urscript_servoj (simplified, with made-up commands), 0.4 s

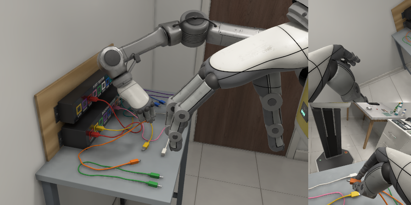R joints 95 33 -106 55 -36 94 87, 605 -87 121, -20 -33 -92, -65 75 -13, 0, tips 17 39 133, 17 61 135, 7 49 68, -11 46 60. L joints 100 109 -66 109 -77 82 -154, 462 403 396, 0 0 -100, -100 0 0, 104, tips 9 10 133, 25 -112 135, 6 -113 135, -11 -113 131. Torso joints 674. Base. Camera 535 696 585, 6 -89 -46, -100 -8 4
right: servoj([1.6624, 0.5817, -1.8466, 0.9549, -0.6212, 1.6469, 1.5222])
right: rq_move(255)
right: set_thumb([0.017, 0.039, 0.133])
right: set_index([0.017, 0.061, 0.135])
right: set_middle([0.007, 0.049, 0.068])
right: set_ring([-0.011, 0.046, 0.060])
left: servoj([1.7529, 1.9073, -1.1513, 1.9029, -1.3486, 1.4340, -2.6824])
left: rq_move(0)
left: set_thumb([0.009, 0.010, 0.133])
left: set_index([0.025, -0.112, 0.135])
left: set_middle([0.006, -0.113, 0.135])
left: set_ring([-0.011, -0.113, 0.131])
set_torso([0.674])
set_base([0.000, 0.000, 0.0000])

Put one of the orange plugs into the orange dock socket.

right: servoj([1.6997, 0.5609, -1.8906, 0.9103, -0.7443, 1.8132, 1.2562])
right: set_thumb([0.020, 0.064, 0.123])
right: set_index([0.022, 0.037, 0.124])
right: set_middle([0.007, 0.048, 0.068])
right: set_ring([-0.011, 0.045, 0.061])
set_base([0.000, 0.000, -0.0001])
